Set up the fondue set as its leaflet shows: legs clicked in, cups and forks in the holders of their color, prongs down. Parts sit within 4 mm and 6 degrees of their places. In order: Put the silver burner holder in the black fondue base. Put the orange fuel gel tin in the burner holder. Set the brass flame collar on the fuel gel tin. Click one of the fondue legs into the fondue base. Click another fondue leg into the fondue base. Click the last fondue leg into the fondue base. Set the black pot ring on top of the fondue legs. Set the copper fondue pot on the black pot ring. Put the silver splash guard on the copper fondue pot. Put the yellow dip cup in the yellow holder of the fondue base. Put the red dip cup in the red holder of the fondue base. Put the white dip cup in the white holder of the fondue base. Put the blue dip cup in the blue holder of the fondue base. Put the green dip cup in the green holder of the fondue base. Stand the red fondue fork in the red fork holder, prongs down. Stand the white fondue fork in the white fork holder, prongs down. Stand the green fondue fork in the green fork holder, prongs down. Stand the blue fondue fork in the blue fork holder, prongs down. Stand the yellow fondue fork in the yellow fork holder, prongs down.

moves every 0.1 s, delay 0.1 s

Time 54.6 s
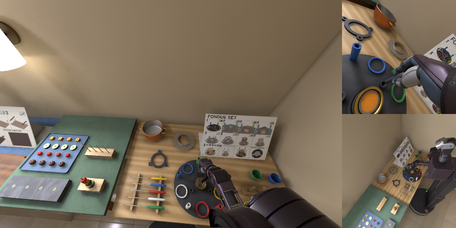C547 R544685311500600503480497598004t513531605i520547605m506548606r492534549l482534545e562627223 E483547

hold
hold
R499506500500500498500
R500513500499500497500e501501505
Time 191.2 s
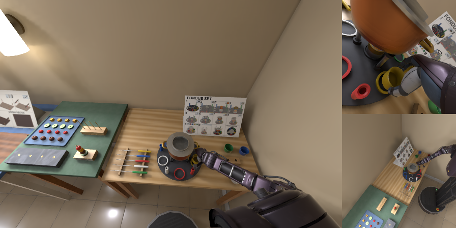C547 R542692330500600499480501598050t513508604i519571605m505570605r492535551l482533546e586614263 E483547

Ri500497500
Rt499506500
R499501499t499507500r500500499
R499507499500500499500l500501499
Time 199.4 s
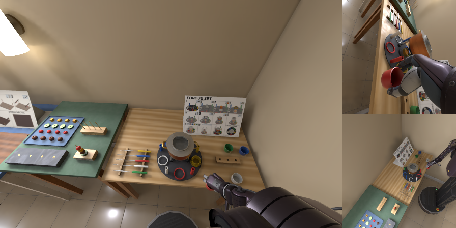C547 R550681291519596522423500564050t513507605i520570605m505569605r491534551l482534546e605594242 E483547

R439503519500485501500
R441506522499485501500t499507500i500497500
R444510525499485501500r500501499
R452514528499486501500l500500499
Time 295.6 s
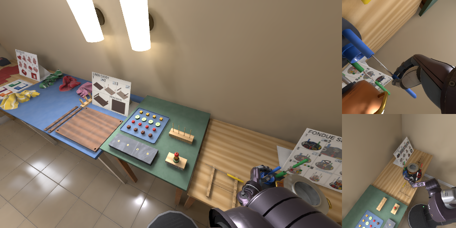C547 R623668299599497511489509599008t512528605i517549606m504548605r489547603l477543591e575620222 E483547

Rt500503500i500499500m500499500r500499500
Rt500499500i501501500m500501500r500501500l500501500
Rt500497500i500503500m500503500r500503500l500504500
Rt500495500i500505500m500506500r500505500l500505500
Rt501495499i500506500m500506500r500508499l500509500
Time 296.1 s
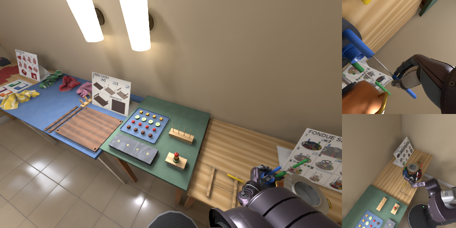C547 R623668299599497511489509599012t512526606i518551606m504550605r489548603l477545591e575620222 E483547

Rt501498499i500503500m500504500
Rm500501500l500507500
R497500501t500501500l500505500
R489500500t500501500
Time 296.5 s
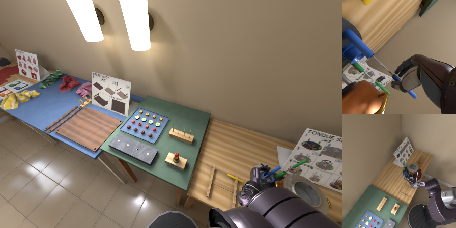C547 R623668299599497511489509599019t513523605i518555606m504555605r489555602l477554591e575620222 E483547

R480500498
R479500498500501503500
R483501500500503507500
R486503503499505512500
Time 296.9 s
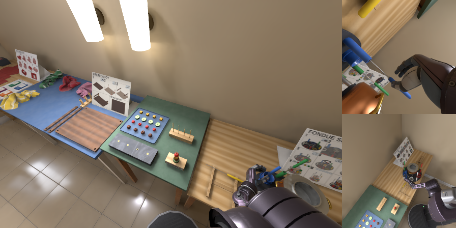C547 R618669298599498511489509599018t513523605i518555606m504555605r489556602l477557591e572621220 E483547

R486504505499506516500
R486505506500506518500
R486505506501507519500
R486505505501507519500
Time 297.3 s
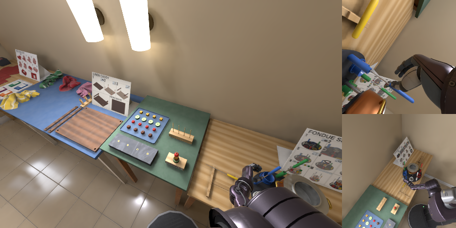C547 R612671300598521502496508600018t513524605i518555606m504555605r489556602l477557591e568622219 E483547

R486505506501507519500
R487506506501506519500
R487506506501506519500
R488507505501506519500
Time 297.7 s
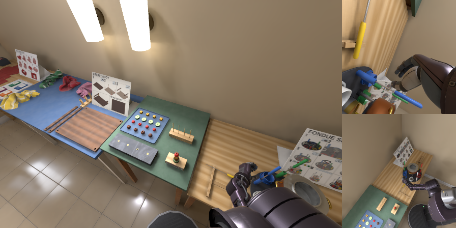C547 R607674302589545494503506600018t513524605i518555606m504555605r489556602l477557591e566624220 E483547

R488506505502506519500
R488507505503506519500
R487507506503506519500
R488507506503507519500
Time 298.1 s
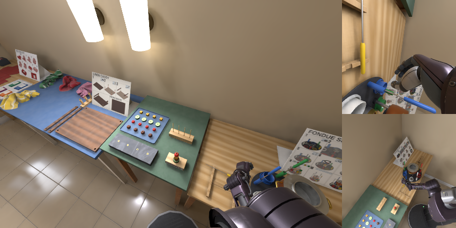C547 R602678303574567490510505599018t513524605i518555606m504555605r489556602l477557591e566624221 E483547

R489507505503507519500
R489508504504506519500
R488508504505506519500
R489508504505506519500
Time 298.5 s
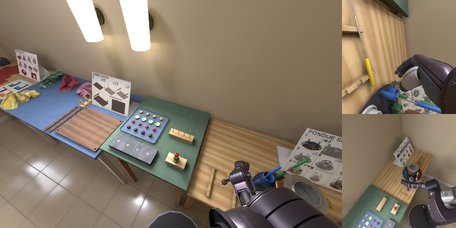C547 R597681305554583488517503598018t513524605i518555606m504555605r489556602l477557591e567625223 E483547

R490509504505506519500
R490510504505506519500
R491511504506506518500e509496502
R492512503506505518500e509496502
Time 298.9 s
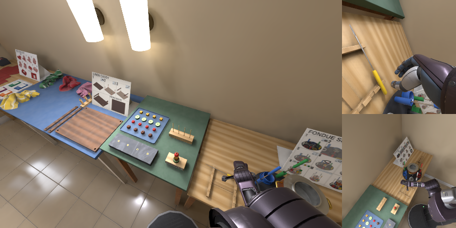C547 R593685307530595490525502597018t513524605i518555606m504555605r489556602l477557591e568624224 E483547

R493513502506505518500e509496501
R495511501506505516500
R497510501505504513500
R499508500504503510500
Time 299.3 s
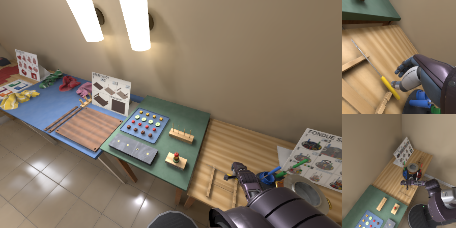C547 R590690308508600497531500595018t513524605i518555606m504555605r489556602l477557591e571623224 E483547

R499506500502502506500
R499502500501501503500
hold
hold
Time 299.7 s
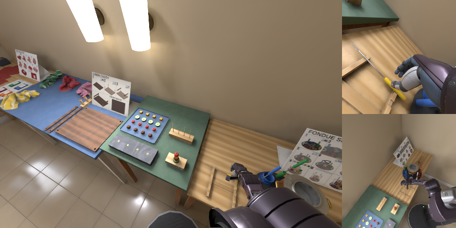C547 R590692308500600500534500594018t513524605i518555606m504555605r489556602l477557591e573622225 E483547

R499500500
hold
R499507500500501500500
R498520500500504500500
R498527500500505500500
R498524500
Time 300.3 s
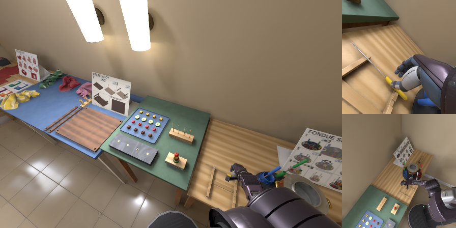C547 R590695308500600500535500594018t513524605i518555606m504555605r489556602l477557591e571623226 E483547

R499515500
R499507500
R499502500
hold
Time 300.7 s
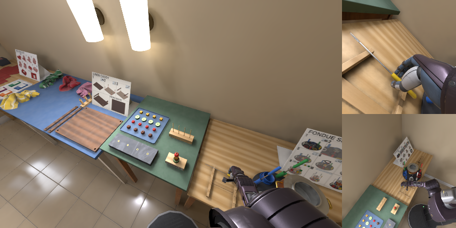C547 R590703307500600500538500593018t513524605i518555606m504555605r489556602l477557591e569625229 E483547

hold
R500499501t500506500i500494500m500495500r500495500l500496500
R501499501500501499500
Rt500506500i500494500m500495500l500496500
Rt500502500i500495500m500494500r500495500l500496500
